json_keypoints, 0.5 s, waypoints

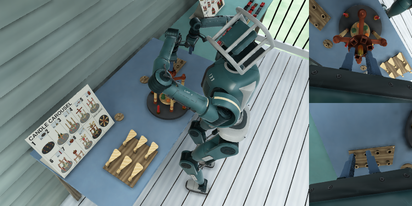R 297 -382 182, 0 0 -100, 15 99 0, 28. L 354 -42 320, 0 0 -100, -37 93 0, 28. Base. Camera 120 934 1249, 20 -59 -78, -95 -32 0
{"right": {"points": [297.6, -381.6, 302.4, 294.0, -405.6, 182.5, 300.9, -358.2, 182.3]}, "left": {"points": [354.3, -42.4, 440.1, 345.0, -19.5, 320.2, 362.7, -64.5, 320.0]}, "base": [0.0, 0.0, 0.000]}

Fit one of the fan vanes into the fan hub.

{"right": {"points": [297.1, -382.3, 302.4, 293.9, -405.6, 182.3, 300.9, -358.2, 182.5]}, "left": {"points": [362.1, 9.6, 460.8, 350.3, 33.3, 340.9, 375.2, -12.8, 340.8]}, "base": [0.0, 0.1, 0.000]}
